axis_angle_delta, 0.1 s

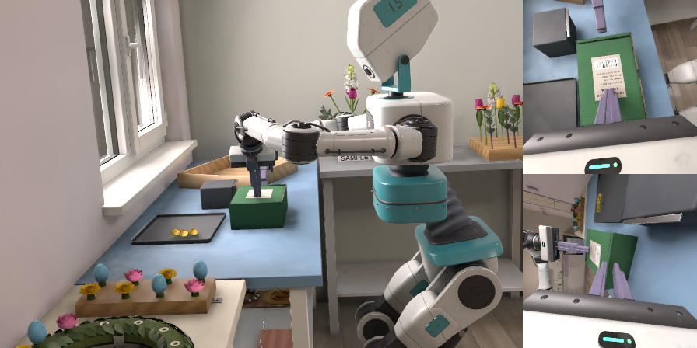R 481 -227 89, 2 88 -47, 0 -47 -88, 15. L 485 -37 95, -1 -47 -88, -100 2 0, 0. Base. Camera 311 1851 543, 8 -98 -20, -100 -7 -7

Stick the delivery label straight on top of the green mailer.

right position: 0.1 0.4 -2.2; rotation: -0.15 0.82 0.55 0.2
left position: 0.0 -0.5 -0.6; rotation: 0.86 0.51 -0.08 0.5; gripper: 0.0
base: 0.0 0.0 0.0
